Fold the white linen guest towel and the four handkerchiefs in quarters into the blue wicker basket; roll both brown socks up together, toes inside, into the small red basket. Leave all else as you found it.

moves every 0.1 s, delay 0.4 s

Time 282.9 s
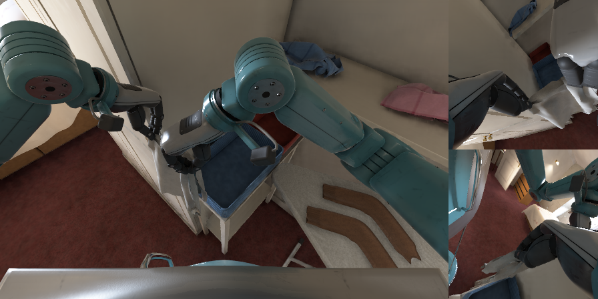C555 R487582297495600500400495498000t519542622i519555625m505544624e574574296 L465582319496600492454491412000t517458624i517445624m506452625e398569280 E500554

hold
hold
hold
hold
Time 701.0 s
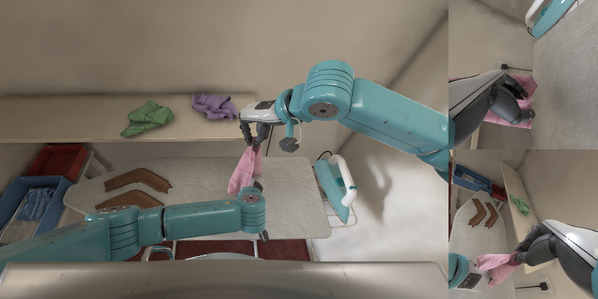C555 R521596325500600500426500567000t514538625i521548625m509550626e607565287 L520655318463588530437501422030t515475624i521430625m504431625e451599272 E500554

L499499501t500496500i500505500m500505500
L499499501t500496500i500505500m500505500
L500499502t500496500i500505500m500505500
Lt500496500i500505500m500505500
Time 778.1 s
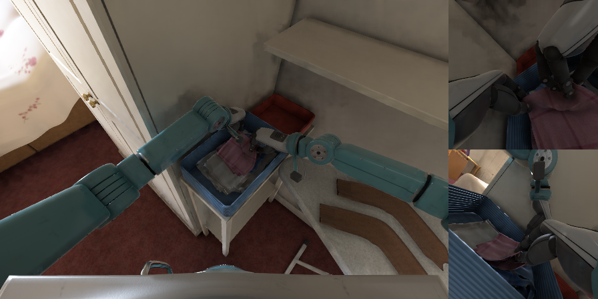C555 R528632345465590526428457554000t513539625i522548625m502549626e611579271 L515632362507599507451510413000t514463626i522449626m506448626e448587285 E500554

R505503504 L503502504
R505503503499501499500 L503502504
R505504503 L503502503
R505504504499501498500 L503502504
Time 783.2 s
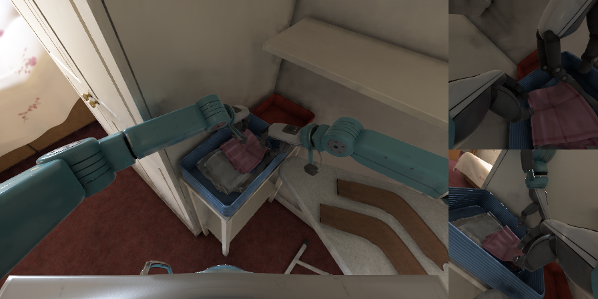C555 R539624339483597516428477566016t515531624i521562625m504562625e618573269 L516625357508599509450512414021t515471624i521435625m504435625e439577294 E500554

R501489481498503499500 L485492482498502501500
R501490481498503499500 L485492481498501502500
R500492479498502498500 L484494480498501502500
R500493479499503498500 L484494481498502502500
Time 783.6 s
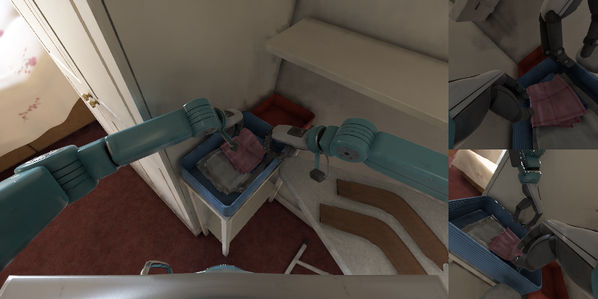C555 R540618331486598514431480570016t515531624i521562625m504562625e621571265 L510622348507599508449511414021t515471624i521435625m504435625e430579291 E500554

R499494482499503499500 L485495483
R499496484499502499500 L486497485499501501500
R500498487499501499500 L489499488
R500499491499501500500 L492499492499501501500
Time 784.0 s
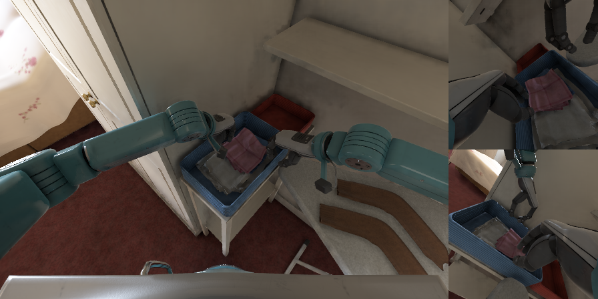C555 R541614322489599512434483573016t515531624i521562625m504562625e624570261 L503619340505600505447507415021t515471624i521435625m504435625e422579288 E500554

R499499496 L496499496
hold
R500500500
hold
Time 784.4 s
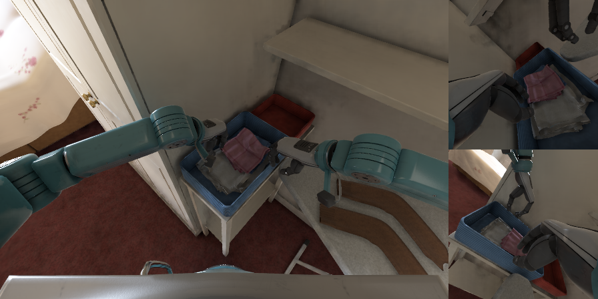C555 R541612316490599512436485575016t515531624i521562625m504562625e626569258 L498617334504600504446506416021t515471624i521435625m504435625e415578286 E500554

hold
R500498500 L500497500
R500493500e499495499 L500493500e502496497
R500488500e498491498 L500488500e503493494
R500484500e497487497 L500484500e504489493
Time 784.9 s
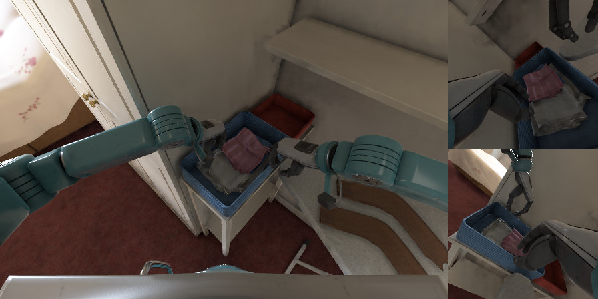C555 R540612315490599511436485576016t515531624i521562625m504562625e626569258 L497617333504600504445505416021t515471624i521435625m504435625e414578285 E500554

R500481499e497484497 L500481500e504486493
R500477500e498481498 L500477500e504483494
R500474500e498480499 L500474499e503482496
R500475500e498481499 L500475500e503482497
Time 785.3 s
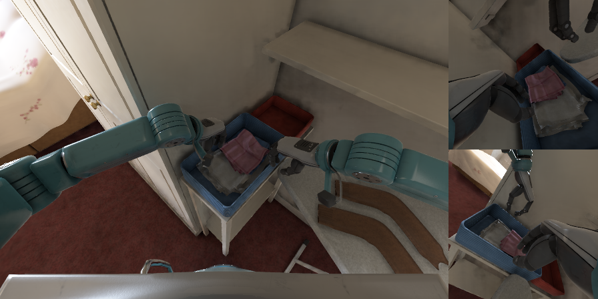C555 R540611316490599511436485576016t515531624i521562625m504562625e626570258 L497616334504600504445505416021t515471624i521435625m504435625e414579285 E500554

R500480500e498482498 L500480500e503482496
R500480500e498482498 L500480500e502482496
R500480500e498482498 L500480500e502482496
R500480500e498481499 L500480500e502482497
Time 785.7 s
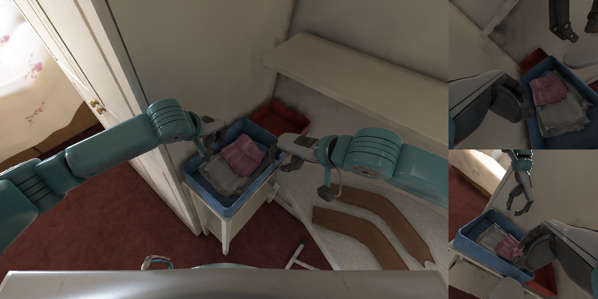C555 R540610317490599511436485576016t515531624i521562625m504562625e625571259 L497615336504600504445505416021t515471624i521435625m504435625e416581285 E500554

R500481500e499481499 L500481501e502482497
R500481500e498482499 L500482500e502482497
R500480500e498482499 L500480500e502482497
R500480500e499482499 L500480500e502482497
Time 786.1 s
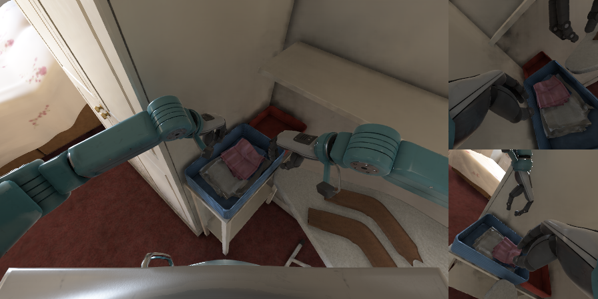C555 R540610319490599511436485576016t515531624i521562625m504562625e624573260 L497615338504600504445505416021t515471624i521435625m504435625e417583285 E500554

R500481500e499482499 L500481500e502482497
R500482500e499482499 L500481500e502482497
R500480500e499482499 L500480500e502482497
R500480500e499482499 L500481500e502482497
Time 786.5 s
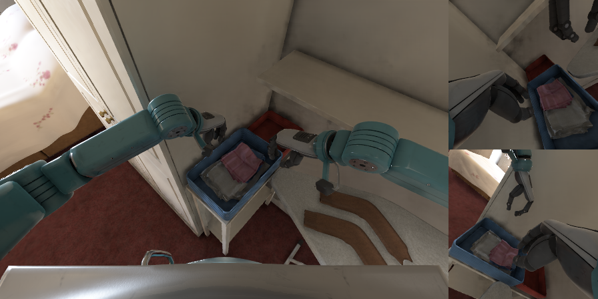C555 R540610320490599511436485576016t515531624i521562625m504562625e624573260 L497615339504600504445505416021t515471624i521435625m504435625e418584285 E500554

R500480500e499481499 L500480500e502482498
R500481500e499482499 L500481500e502482498
R500481500e499482499 L500481500e502482498
R500481500e499482499 L501481500e502482498
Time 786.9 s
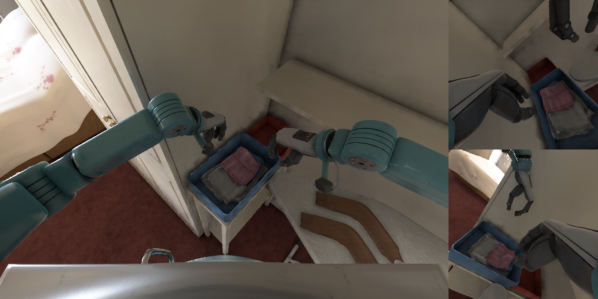C555 R540610321490599511436485576016t515531624i521562625m504562625e623574261 L497615340504600504445505416021t515471624i521435625m504435625e419585285 E500554

R500480500e499482499 L500480500e502482498
R500480500e499482499 L500480500e502483497
R500480500e499481499 L500480500e502483497
R500480500e499481499 L500480500e502482497
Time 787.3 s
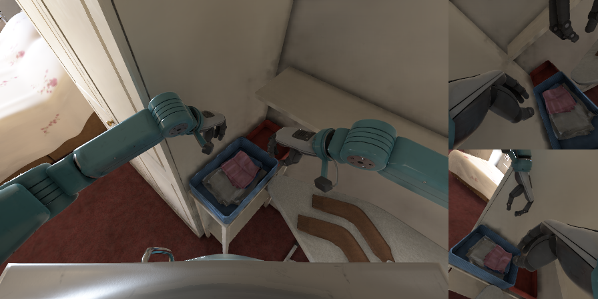C555 R540610322490599511436485576016t515531624i521562625m504562625e623575261 L497615340504600504445505416021t515471624i521435625m504435625e419585284 E500554

R500481500e498482499 L500481500e502483497
R500484500e498483498 L500484500e503484496
R500487500e498485497 L500488500e503486495
R500491500e498491498 L500491500e503492496
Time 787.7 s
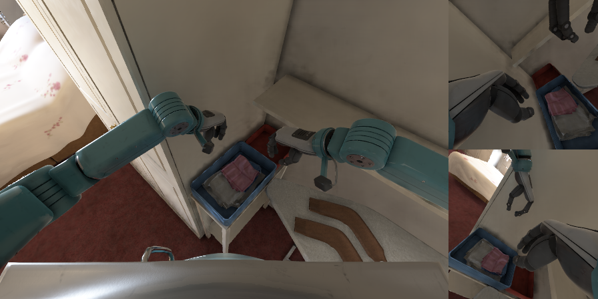C555 R540610322490599511436485576016t515531624i521562625m504562625e622575261 L497615341504600504445505416021t515471624i521435625m504435625e420587284 E500554

Le502499498
hold
hold
hold
